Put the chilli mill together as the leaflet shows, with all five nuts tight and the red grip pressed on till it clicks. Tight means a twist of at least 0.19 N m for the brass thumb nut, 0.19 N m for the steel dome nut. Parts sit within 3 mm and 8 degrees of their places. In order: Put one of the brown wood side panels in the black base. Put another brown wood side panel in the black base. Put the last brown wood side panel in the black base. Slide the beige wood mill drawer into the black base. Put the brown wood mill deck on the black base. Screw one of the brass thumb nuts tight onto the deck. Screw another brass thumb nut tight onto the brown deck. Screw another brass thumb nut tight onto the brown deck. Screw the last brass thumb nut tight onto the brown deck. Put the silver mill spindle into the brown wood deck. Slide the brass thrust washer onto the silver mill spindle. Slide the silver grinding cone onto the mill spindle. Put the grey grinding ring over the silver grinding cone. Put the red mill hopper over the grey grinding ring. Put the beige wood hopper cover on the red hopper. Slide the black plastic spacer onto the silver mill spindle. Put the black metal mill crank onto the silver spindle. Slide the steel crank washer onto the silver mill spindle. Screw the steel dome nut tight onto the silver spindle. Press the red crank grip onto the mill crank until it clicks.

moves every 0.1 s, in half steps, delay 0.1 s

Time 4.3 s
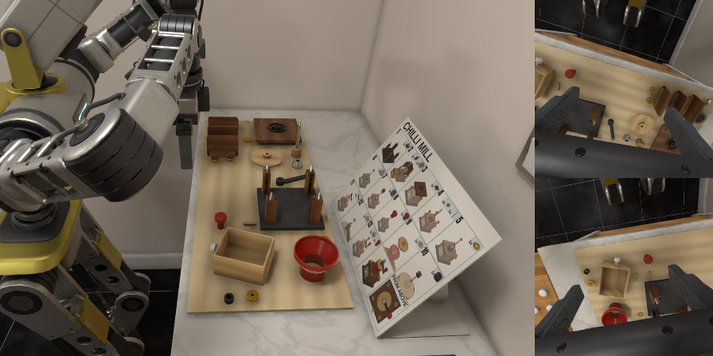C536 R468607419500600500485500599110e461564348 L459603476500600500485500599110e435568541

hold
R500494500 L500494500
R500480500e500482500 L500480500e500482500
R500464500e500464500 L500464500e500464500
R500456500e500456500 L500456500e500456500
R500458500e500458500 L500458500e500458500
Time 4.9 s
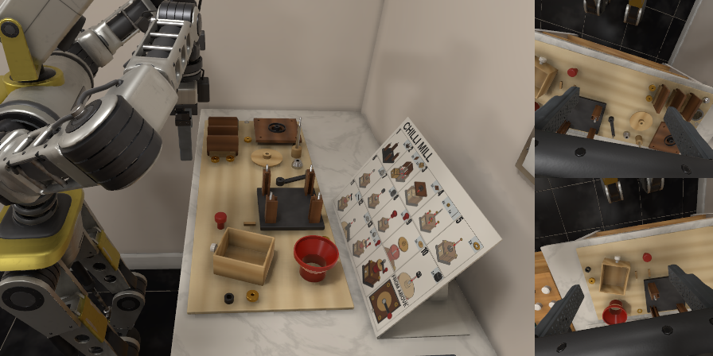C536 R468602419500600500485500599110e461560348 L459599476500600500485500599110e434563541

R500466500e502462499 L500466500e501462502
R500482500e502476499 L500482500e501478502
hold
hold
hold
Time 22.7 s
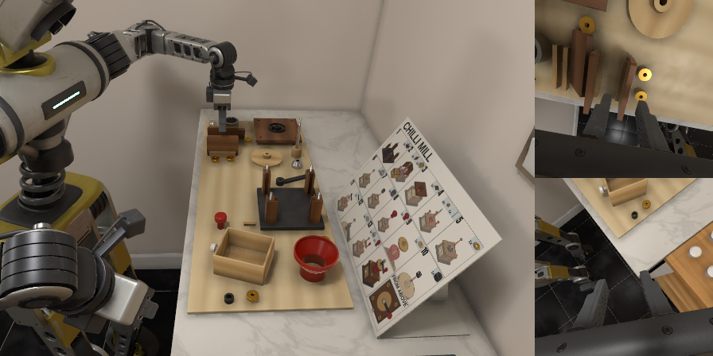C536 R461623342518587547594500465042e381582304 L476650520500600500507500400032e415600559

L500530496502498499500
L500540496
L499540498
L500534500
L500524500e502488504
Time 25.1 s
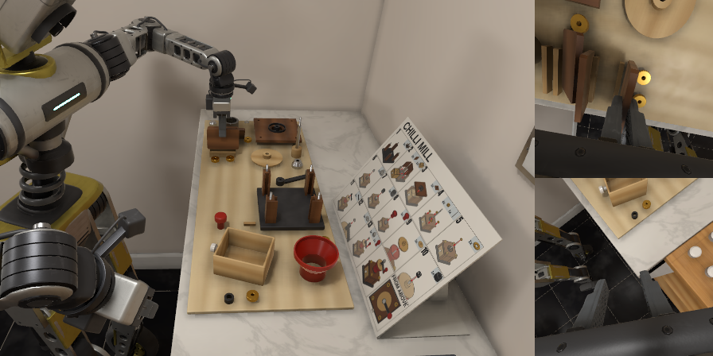C536 R461623342518587547594500465042e381582304 L476653518501600500506500400007e416597559

L531430444501540502500
L543434425500552500500
L548438414500560500500
L550440408500564500500e603432457
L551448406500566500500e599432448
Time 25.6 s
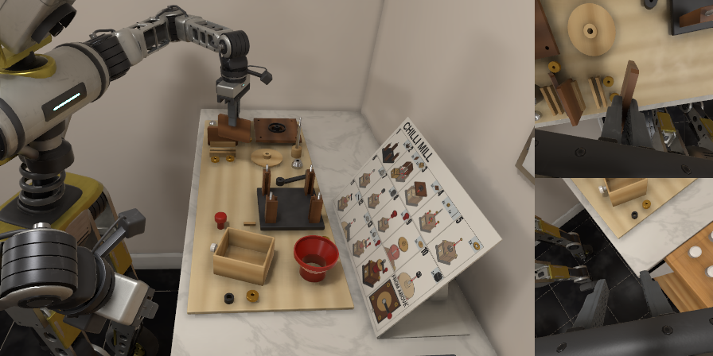C536 R461623342518587547594500465042e381582304 L486635499500600501460501408007e437587555

L554454407500566500500e592438437
L554470402498568501500e586452429
L556482401497568499500e578460422
L554494402499568498500
L553504405500568500500
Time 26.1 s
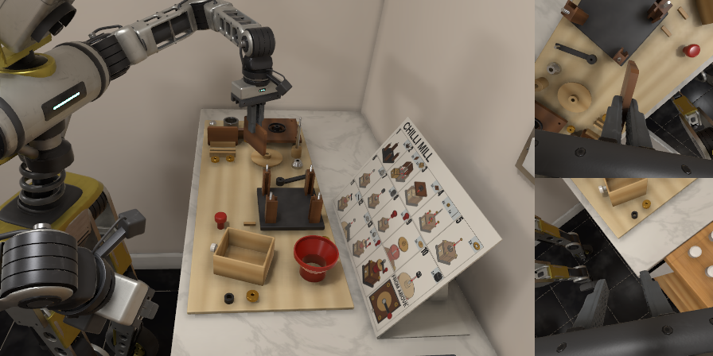C536 R461623342518587547594500465042e381582304 L501625472500600500413500451007e463571537

L544520420500558500500
L534534440499542498500
L522542466499526498500
L511544486499512498500
L505534496499504498500
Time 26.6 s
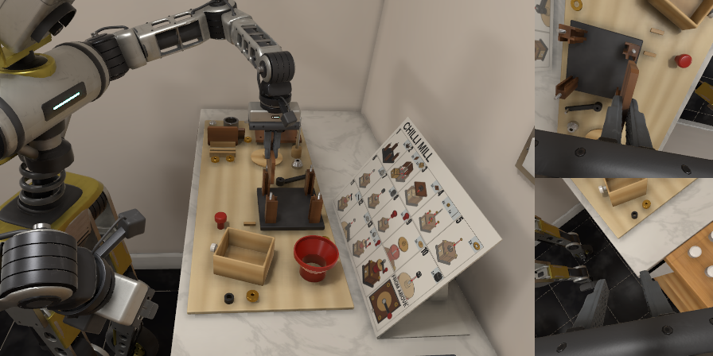C536 R461623342518587547594500465042e381582304 L510632456500600501401500489007e476571519

L502520499
L500508500
hold
hold
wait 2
L498504501
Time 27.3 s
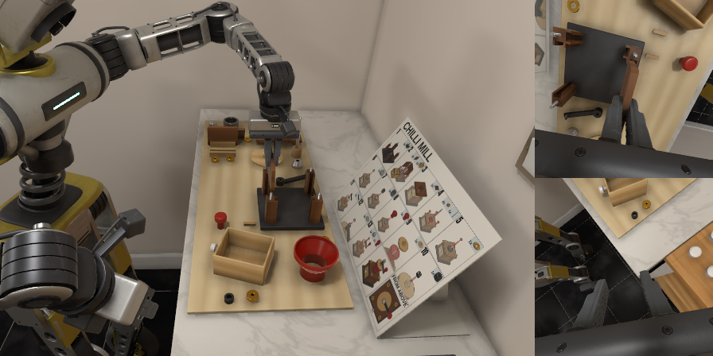C536 R461623342518586547594500465042e381582304 L511637455501600500400501491007e476573518

L496508502
L496516502
L496524502
L496534502e502506499
L498542501
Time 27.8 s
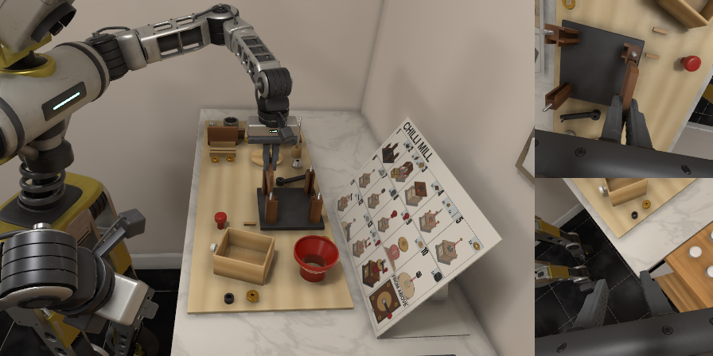C536 R461623342518586547594500465042e381582304 L510640455501600500400501491007e477575519

L500550500
L500554500
L500550500
L500542500
L500526500
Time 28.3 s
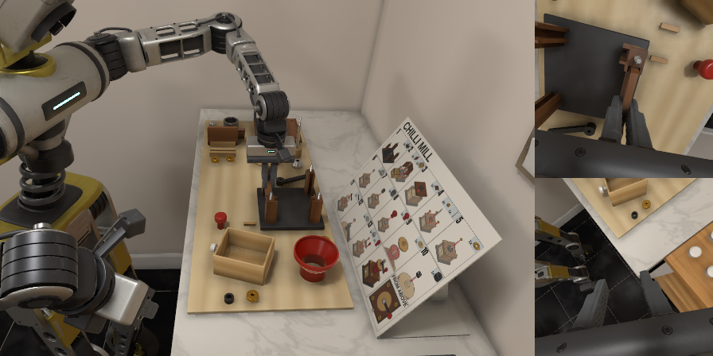C536 R462623342518587547594500465042e381582304 L510655456501600500400501491007e478579517

L500512500
L500506500
hold
hold
L500502500500500500515
hold
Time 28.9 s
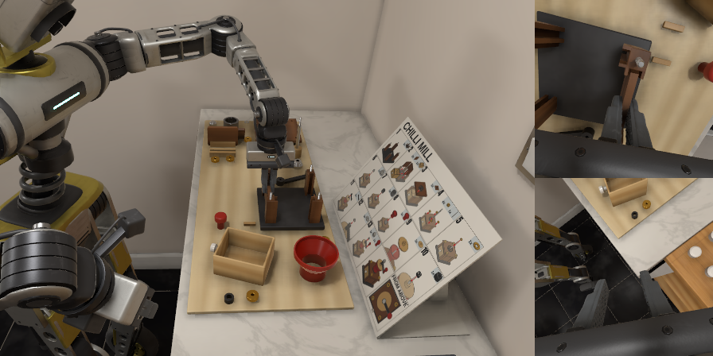C536 R461623342518586547594500465042e381582304 L510657456501600500400501491007e478581517

hold
hold
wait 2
L500488500
L499474503500498500500
L496456515501490497500
